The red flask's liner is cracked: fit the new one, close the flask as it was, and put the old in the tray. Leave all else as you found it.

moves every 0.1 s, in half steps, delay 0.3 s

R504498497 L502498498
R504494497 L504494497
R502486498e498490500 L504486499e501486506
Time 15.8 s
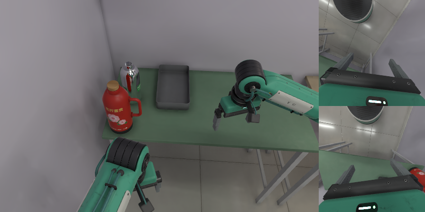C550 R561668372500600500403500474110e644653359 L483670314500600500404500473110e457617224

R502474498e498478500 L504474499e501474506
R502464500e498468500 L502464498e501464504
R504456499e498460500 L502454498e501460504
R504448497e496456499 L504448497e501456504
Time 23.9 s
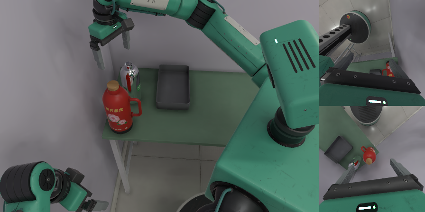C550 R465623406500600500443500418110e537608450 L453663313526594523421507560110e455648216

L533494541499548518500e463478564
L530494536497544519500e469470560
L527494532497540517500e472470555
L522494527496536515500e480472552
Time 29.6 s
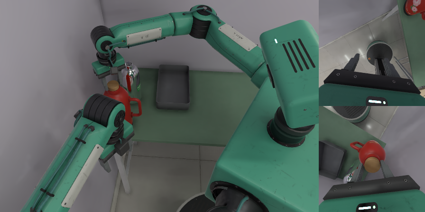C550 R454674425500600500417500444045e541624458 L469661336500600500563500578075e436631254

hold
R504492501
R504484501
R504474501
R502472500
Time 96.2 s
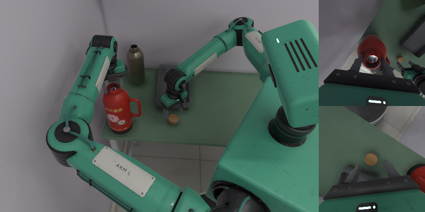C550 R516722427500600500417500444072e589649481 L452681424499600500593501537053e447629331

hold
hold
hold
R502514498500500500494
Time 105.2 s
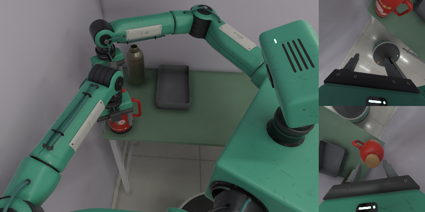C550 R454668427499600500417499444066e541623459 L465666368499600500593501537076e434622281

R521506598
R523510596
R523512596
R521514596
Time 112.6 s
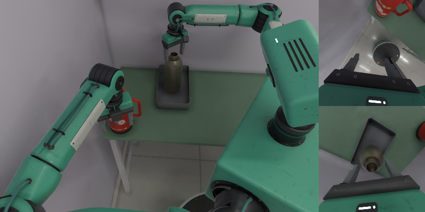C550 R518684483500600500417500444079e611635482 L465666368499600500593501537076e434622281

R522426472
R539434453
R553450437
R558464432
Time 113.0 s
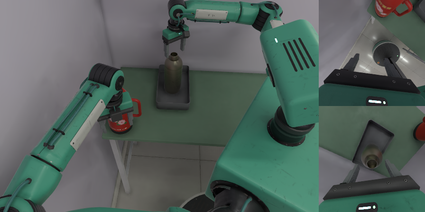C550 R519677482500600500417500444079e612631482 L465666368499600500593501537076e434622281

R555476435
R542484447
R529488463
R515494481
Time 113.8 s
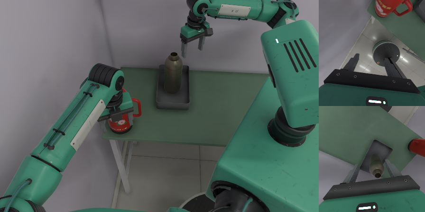C550 R536663462499600500417500444079e624629479 L465666368499600500593501537076e434622281

hold
hold
hold
hold
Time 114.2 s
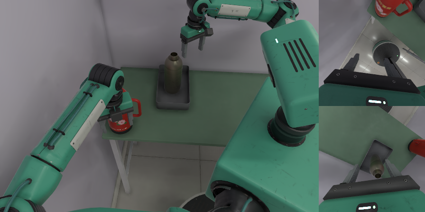C550 R536663462500600500417500444079e624629479 L465666368499600500593501537076e434622281

hold
hold
hold
hold
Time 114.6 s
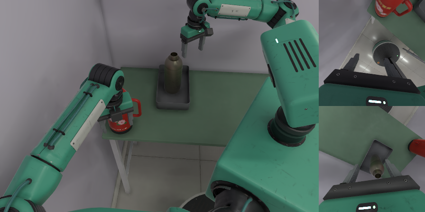C550 R536663462500600500417500444079e624629480 L465666368499600500593501537076e434622281

done
